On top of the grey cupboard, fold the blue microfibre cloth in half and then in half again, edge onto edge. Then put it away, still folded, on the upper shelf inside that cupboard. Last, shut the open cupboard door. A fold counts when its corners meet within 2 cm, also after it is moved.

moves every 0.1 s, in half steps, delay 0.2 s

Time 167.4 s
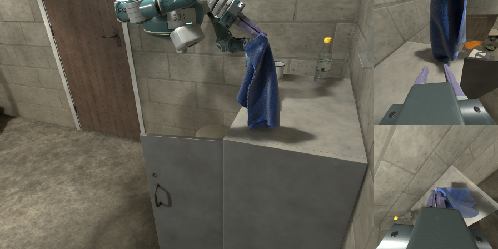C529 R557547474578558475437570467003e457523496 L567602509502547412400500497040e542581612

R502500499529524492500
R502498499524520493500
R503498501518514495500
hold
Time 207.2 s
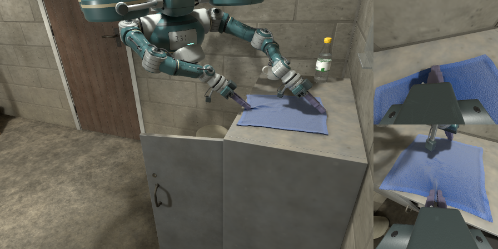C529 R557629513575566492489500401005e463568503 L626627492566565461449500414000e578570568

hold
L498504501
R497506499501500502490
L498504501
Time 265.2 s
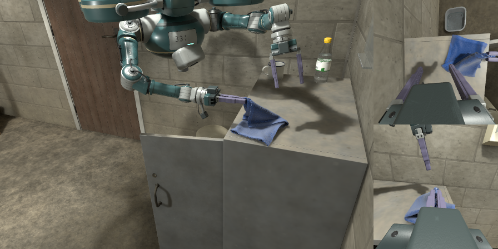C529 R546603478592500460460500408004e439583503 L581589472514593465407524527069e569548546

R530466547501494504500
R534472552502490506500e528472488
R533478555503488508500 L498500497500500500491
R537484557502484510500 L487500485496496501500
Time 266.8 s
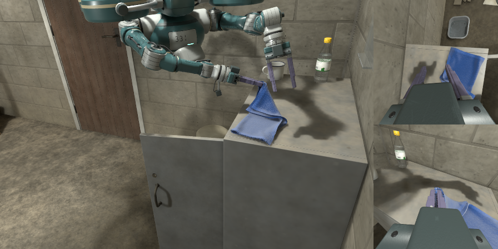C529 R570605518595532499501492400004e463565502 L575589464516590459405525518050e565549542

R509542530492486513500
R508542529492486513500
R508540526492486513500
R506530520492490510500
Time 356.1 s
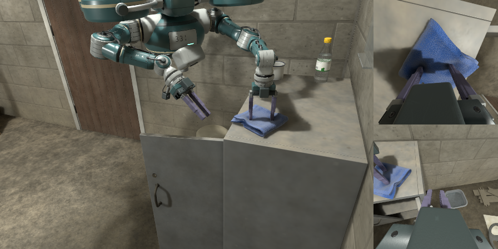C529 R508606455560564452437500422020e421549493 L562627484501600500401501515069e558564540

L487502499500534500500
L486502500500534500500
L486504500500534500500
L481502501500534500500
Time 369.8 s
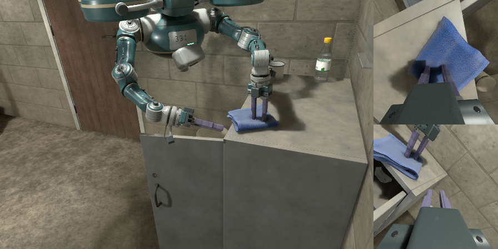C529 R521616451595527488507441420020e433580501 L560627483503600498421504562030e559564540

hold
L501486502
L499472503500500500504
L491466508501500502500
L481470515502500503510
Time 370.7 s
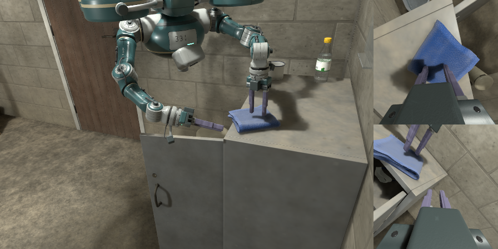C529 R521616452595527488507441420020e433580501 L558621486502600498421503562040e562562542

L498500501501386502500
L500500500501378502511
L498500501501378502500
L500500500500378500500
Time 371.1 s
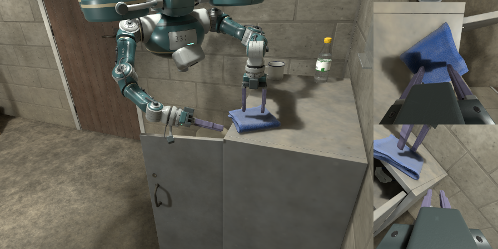C529 R521616452595527488507441420020e433580501 L555620488501600500402501520060e563563543

L500500500500380500500
L500502500500380500500
L500500500500380500500
L500500500500378500500
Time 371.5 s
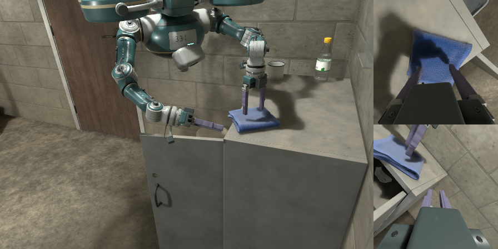C529 R521616452595527488507441420020e433580501 L555620488500600501418501443070e562564543

L500500500500378500500
L500502500500386500500e498504501
L500510500500424500500
L500518500500464500500
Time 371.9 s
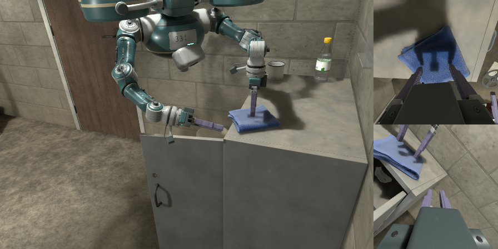C529 R521616452595527488507441420020e433580501 L555620488500600501484500401070e561567543

L500526500
L500526500
L500526500
L502524499
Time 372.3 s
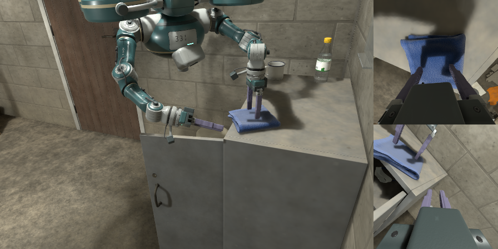C529 R521616452595527488507441420020e433580501 L555623488500600501518501402070e561568543

L510516493
L521506488
L530502484
L534502482
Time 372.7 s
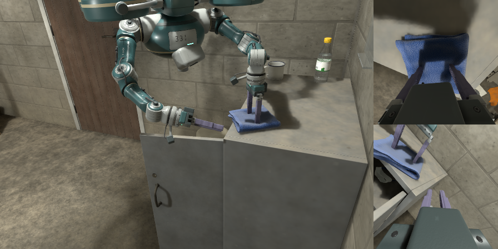C529 R521616452595528488507441420020e433580501 L555627488499600501518501402070e560569543

L534502482
L530502484
L519502489
hold
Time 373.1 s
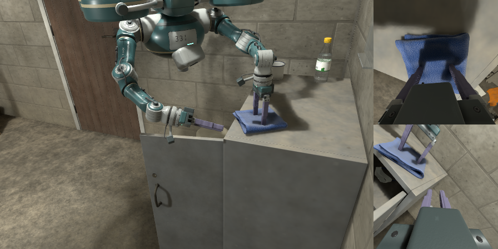C529 R521616452595527488507441420020e433580501 L561627485499600501518501402070e557566540

hold
hold
L491502501499504498500
L482502505499508498500
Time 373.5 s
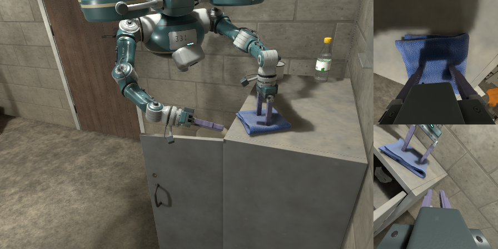C529 R521616452595527488507441420020e433580501 L564627483499600501518501402070e554564538

L473502507500510500500
L470502509500510500500
L468502510500510500500
L468502510500510500500
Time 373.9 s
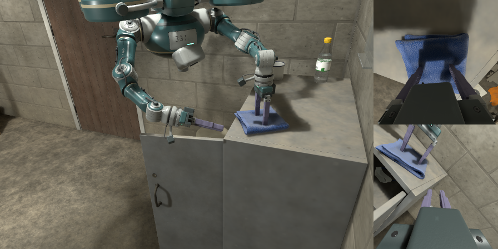C529 R521616451595527488507441420020e433580501 L561627484500600500514500401070e556566539

L471504510500508500500
L472500509500508500500
L482490505
L491476504501504502500
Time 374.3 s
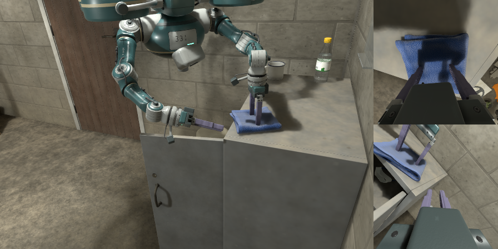C529 R521616451595527488507441420020e433580501 L556627485501600500508500400070e558568541

L497464499
L500458500
L500458500
L500464500500506500500
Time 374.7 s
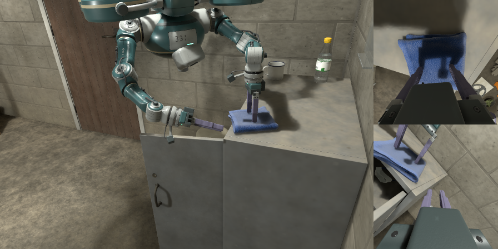C529 R521616452595527488507441420020e433580501 L553624486501600500505500400070e558568541

L500476500500544500500
L500490500500586500500
L500500500500612500500
L500500500500618500500e508486502
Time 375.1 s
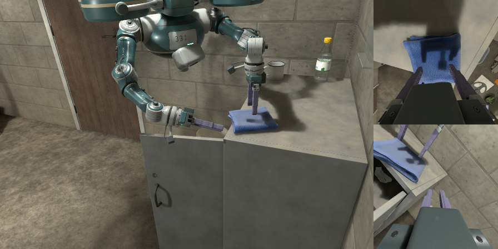C529 R521616452595527488507441420020e433580501 L553617486501600499496499400070e559565541

L500500500500620500500
L500500500500618500500
L500500500500618500500
L500500500500620500500
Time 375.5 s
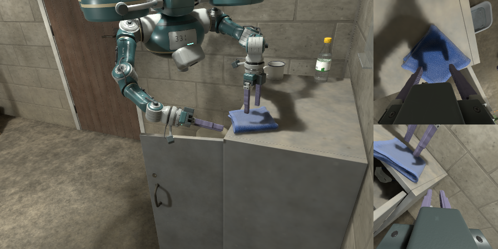C529 R521616451595527488507441420020e433580501 L553616486500600499428500431070e561562541

L500500500500620500500
L498500501500620500500
L500500500500618500500
L500500500500612500500
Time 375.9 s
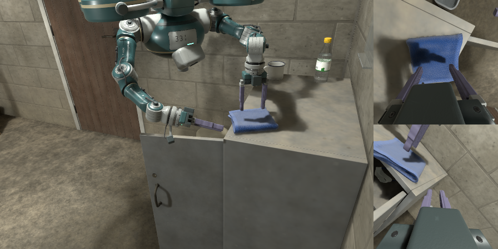C529 R521616452595527488507441420020e433580501 L553616486499600499400499503070e561561541

L500500500500576500500
hold
hold
hold
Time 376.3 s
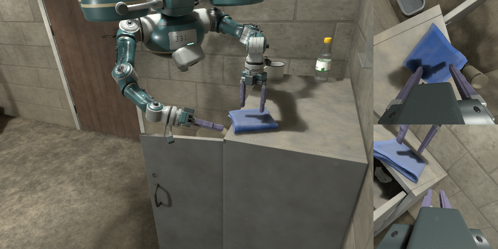C529 R521616452595527488507441420020e434580501 L553616486499600500426499567070e561561541

L500500500500500500500
R500494500 L500494500e503488501
R500484500e497488502 L500484500e503478501
R500470500e498474501 L502470499e503466501
R500458500e496462501 L500458500e500460500
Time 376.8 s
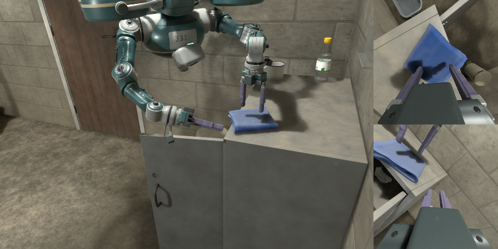C529 R521616452595528488507441420020e433580501 L553616486499600500428499569070e561560541

R499446498e492452498 L500446500e500452500
R500448500e494454499 L500450500e500454500
R500450500e497454499 L500450500e500454500
R501456502e498454501 L500456500e500456500
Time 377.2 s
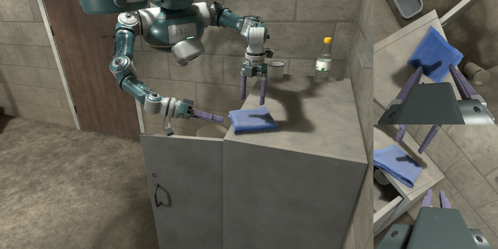C529 R521607451595527488507441420020e432574500 L553607486499600500427499569070e562553541

R500458500e500456500 L500458500e500456500
R500460500e500458500 L500460500e500458500
R500460500e501460502 L500460500e500460500
R500460500e501460502 L500460500e500460500
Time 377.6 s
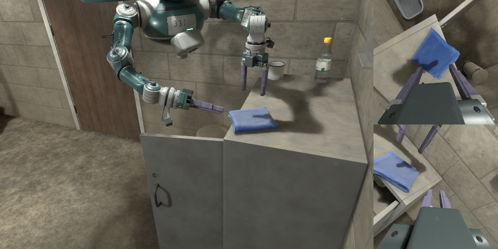C529 R521598451595528488507441420020e432565500 L553598486499600500427499569070e562544541

R500460500e501458502 L500460500e500460500
R500458500e498456501 L500458500e500458500
R500458500e498458501 L500458500e500458500
R500458500e498458501 L500458500e500458500
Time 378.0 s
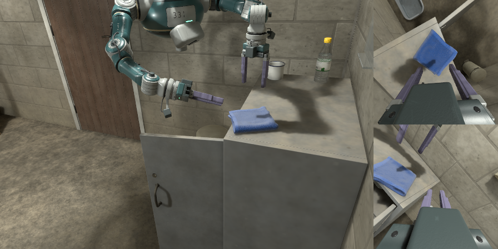C529 R521590451595528488507441420020e432557500 L553590486499600500427499569070e562536541

R500458500e498458501 L500458500e500458500
R500458500e498458501 L500458500e500458500
R500460500e501460502 L500460500e500460500
R500462500e501460502 L500460500e500460500
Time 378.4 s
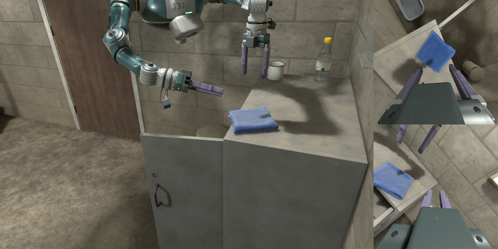C529 R521582451595528488507441420020e432549500 L553582486499600500427499569070e562528541

R501460502e500458500 L500460500e500460500
R500462500e501460502 L500464500e500460500
R500470500e508464504 L500472500e498464501
R500484500e508476504 L500484500e498476501
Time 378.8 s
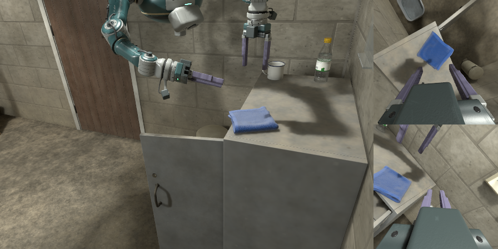C529 R521574452595528488507441420020e432541500 L553574486499600500427499569070e561520541

Re507490503
hold
hold
L500498500
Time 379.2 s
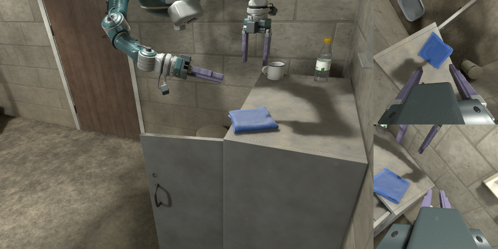C529 R521571451595528488507441420020e434536501 L553572486499600500427499569070e561515541

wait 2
L501502502501500497500
L504512502501500494500
L508526504500498490500
L512540506503498486500e491530504
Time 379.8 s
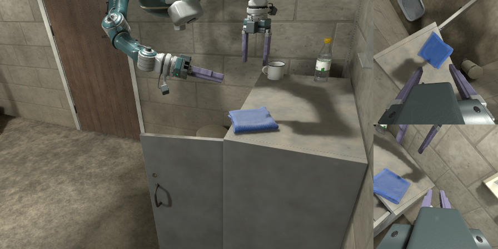C529 R521571451595527488507441420020e434536501 L553572486500600500427500569070e561515541

L515550511502498482500e491536504
L517562515501498477500e490542507
L520568515501500473500e487546509
L519574516500500468500e478556510
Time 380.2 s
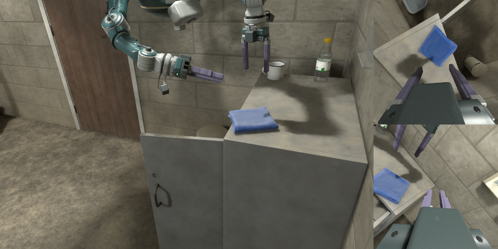C529 R521571451595528488507441420020e434536501 L556580488510599502427506568070e560519541

L517576517496502466500e476560514
L511578519493502466500e476562521
L506576520491504465500e473566528
L498572521488506465500e467570533
